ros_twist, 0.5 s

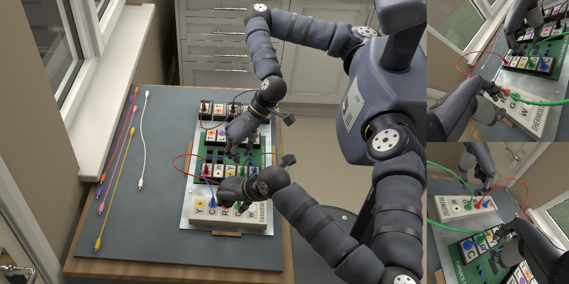R 421 72 99, 0 0 -100, 82 57 0, 22, tips 15 28 124, 24 65 126, 6 66 125, -10 40 66, -21 39 60. L 429 257 100, 0 0 -100, -82 58 0, 22, tips 15 -28 124, 23 -65 125, 6 -65 126, -10 -40 66, -22 -39 60. Base. Camera 445 889 977, 5 -70 -71, -100 -8 1

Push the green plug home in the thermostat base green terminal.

right_twist: {linear: {x: -0.014, y: 0.056, z: -0.016}, angular: {x: 0.00, y: 0.00, z: -0.01}}
right_gripper: {position: 0.022}
right_thumb: {thumb_x: 0.000, thumb_y: 0.000, thumb_z: 0.000}
right_index: {index_x: 0.000, index_y: 0.000, index_z: 0.000}
right_middle: {middle_x: 0.000, middle_y: 0.000, middle_z: 0.000}
right_ring: {ring_x: 0.000, ring_y: 0.000, ring_z: 0.000}
right_little: {little_x: 0.000, little_y: 0.000, little_z: 0.000}
left_twist: {linear: {x: -0.015, y: -0.056, z: -0.016}, angular: {x: 0.00, y: 0.00, z: 0.00}}
left_gripper: {position: 0.022}
left_thumb: {thumb_x: 0.000, thumb_y: 0.000, thumb_z: 0.000}
left_index: {index_x: 0.000, index_y: 0.000, index_z: 0.000}
left_middle: {middle_x: 0.000, middle_y: 0.000, middle_z: 0.000}
left_ring: {ring_x: 0.000, ring_y: 0.000, ring_z: 0.000}
left_little: {little_x: 0.000, little_y: 0.000, little_z: 0.000}
cmd_vel: {linear: {x: 0.000, y: 0.000}, angular: {z: 0.000}}
